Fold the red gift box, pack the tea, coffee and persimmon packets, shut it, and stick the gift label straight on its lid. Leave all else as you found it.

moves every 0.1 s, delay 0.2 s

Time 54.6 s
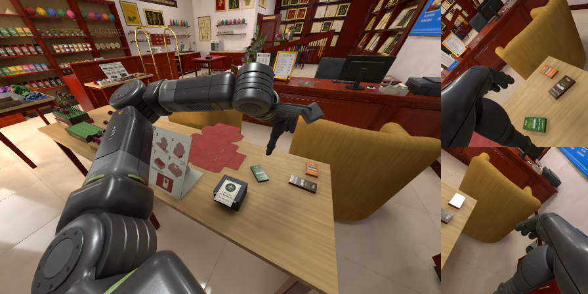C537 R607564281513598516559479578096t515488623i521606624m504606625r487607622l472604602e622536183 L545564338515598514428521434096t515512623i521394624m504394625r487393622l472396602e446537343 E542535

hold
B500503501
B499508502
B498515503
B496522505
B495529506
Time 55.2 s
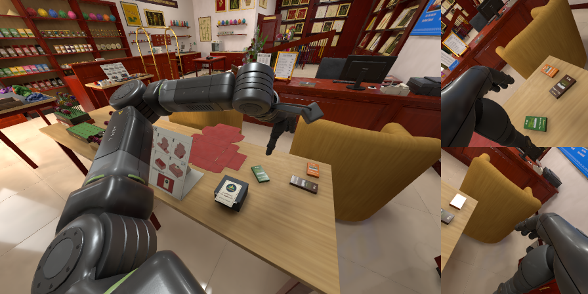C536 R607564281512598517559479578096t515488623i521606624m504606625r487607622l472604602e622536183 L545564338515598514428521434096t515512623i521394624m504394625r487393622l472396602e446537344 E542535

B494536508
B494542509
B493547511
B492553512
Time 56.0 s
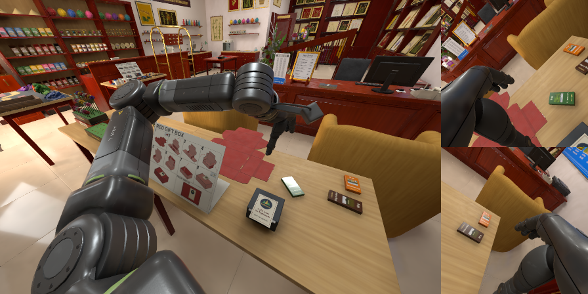C537 R607564281512598517559479578096t515488623i521606624m504606625r487607622l472604602e624535181 L545564338515598514428521434096t515512623i521394624m504394625r487393622l472396602e449537342 E542535

B489570516
B489572516
B489572516
B489572516
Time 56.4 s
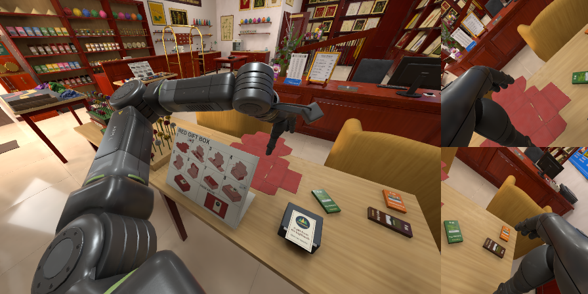C537 R607564281512598516559479578096t515488623i521606624m504606625r487607622l472604602e624535180 L545564338515598514428521434096t515512623i521394624m504394625r487393622l472396602e450537342 E542535

B489572516
B489570516
B489566515
B490564514
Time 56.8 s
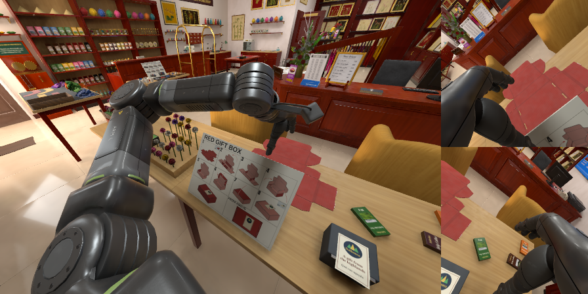C537 R607564281512598516559479578096t515488623i521606624m504606625r487607622l472604602e625535180 L545564338515598514428521434096t515512623i521394624m504394625r487393622l472396602e450537342 E542535

B491561513
B491556513
B492551512
B493546510
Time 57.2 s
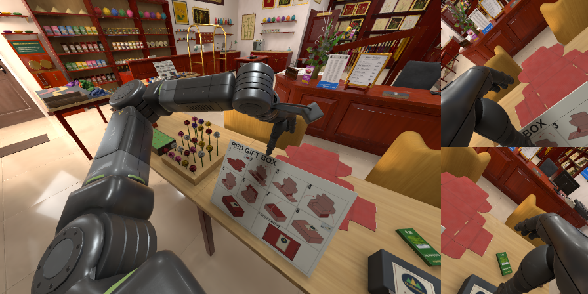C537 R607564281513598516559479578096t515488623i521606624m504606625r487607622l472604602e625535181 L545564338515598514428521434096t515512623i521394624m504394625r487393622l472396602e450537342 E542535

B494541509
B495534507
B496528506
B497521505
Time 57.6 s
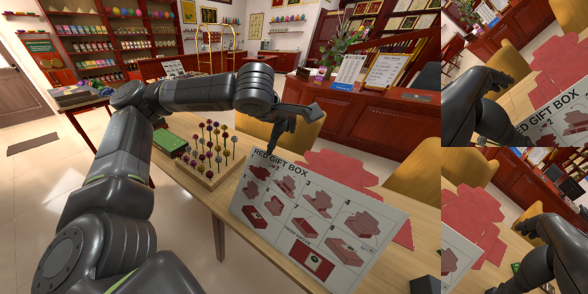C537 R608564280513598516559479578096t515488623i521606624m504606625r487607622l472604602e624536181 L545564338515598514428521434096t515512623i521394624m504394625r487393622l472396602e449537342 E542535

B498515504
hold
hold
hold
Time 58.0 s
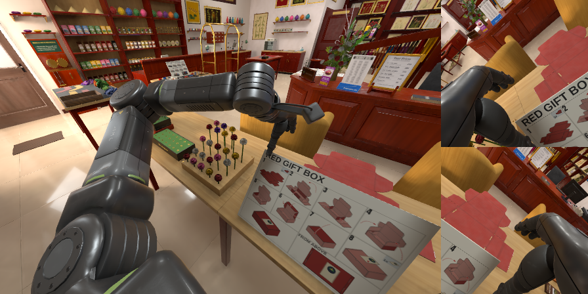C537 R608564280513598516559479578096t515488623i521606624m504606625r487607622l472604602e623536182 L545564338516598514428521434096t515512623i521394624m504394625r487393622l472396602e448536343 E542535

hold
hold
hold
R497502515494499505500t500504501i500497501m500496500r500496500l500497502 L509503505495502505500t500497501i500503501m500504500r500504500l500503502
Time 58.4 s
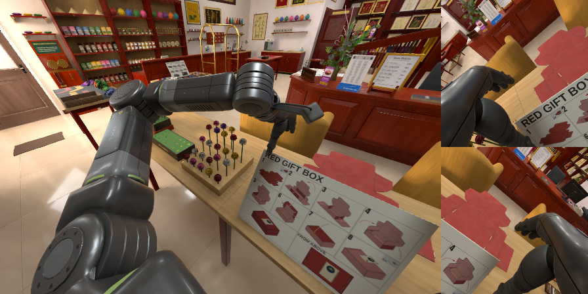C537 R607564281512598517559479578096t515488623i521606624m504606625r487607622l472604602e622536183 L545564338515598514428521434096t515512623i521394624m504394625r487393622l472396602e446537344 E542535

R497506530488497510500t500509501i500491501m500490500r500491500l500493504 L522506509489504511500t500491501i500509501m500509500r500510500l500507504
R497510541484496513500t500511501i500489501m500488500r500488500l500491504 L531509512486505514500t500488501i500511501m500512500r500512500l500509505
R499511542484496513500t500513500i500488500m500488500r500488500l501491504 L531510513485505514500t500488500i500512500m500512500r500512500l501509504
R498510540485497512500t500512500i500489500m500488500r500488500l501492503 L529510512486505514500t500489500i500511500m500512500r500512500l501510504
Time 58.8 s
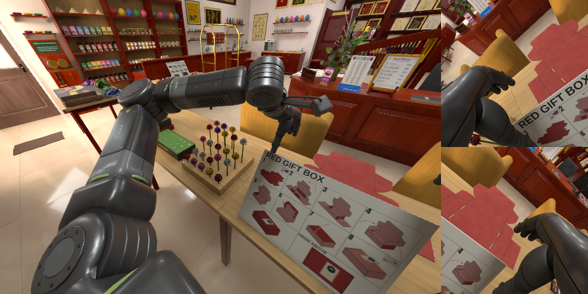C536 R607566288504600507559493581090t515494624i521599626m504600625r488600622l472600605e622534191 L550566340506600504424508435090t515506624i521401626m504400625r488400622l472400605e452536345 E542535

R496508536486497511500t500512500i500489500m500488500r500488500l500491502 L526507510487505513500t500488500i500511500m500512500r500512500l500509502
R496504523491498508500t500514500i500489500m500488500r500488500l500488501 L517504505492503508500t500486500i500511500m500512500r500512500l500511501
Rt500512500i500489500m500488500r500488500l500486500 L506500501497501503500t500488500i500511500m500512500r500512500l500511500
Rt500501500i500497500m500497500r500495500l500494500 Lt500494500i500507500m500507500r500505500l500505500
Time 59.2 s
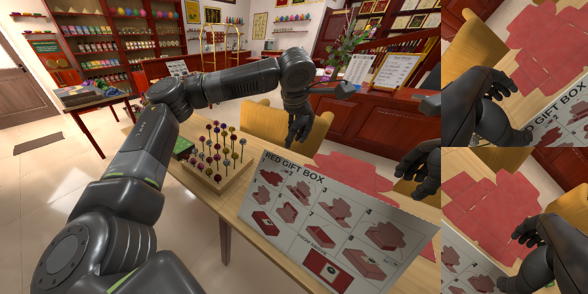C537 R605570302487598485554519582060t515509624i521585626m504584625r488585622l473587609e618533211 L560570344487598486421481441061t515491624i521416626m504416625r488416622l473413610e468535344 E542535

Rt500507499i500496499m500498499r500495500l500495500 Lt500493499i500504499m500502499r500505500l500505500
Rt500499500i500497500m500498500r500498500 L499499499t500501500i500502500m500502500r500502500l500502500
Rt500503500i500495500m500495500r500497500l500497500 Lt500497500i500503500m500503500r500503500l500504500
Rt500502500r500498500 Lt501491499i500506500m500503500
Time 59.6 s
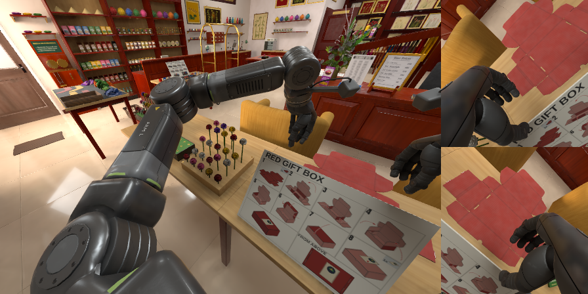C537 R604570303485598485554521582044t515518624i521577625m504577625r488576622l472577609e618533215 L561570344486598485421480442042t515481624i521425625m504424625r488424622l472422609e471535344 E542535

R500500500t501513498i500494499m500498499 L501499501t500499500i500502500
R500500499t500501500i500499500m500499500 L500499500t500495500i500503500m500502500
Rt500505500i500497500m500498500 Lt499503500i500499500m500501500
Rt499495501i500502501m500500501 Lt500502500i500499500
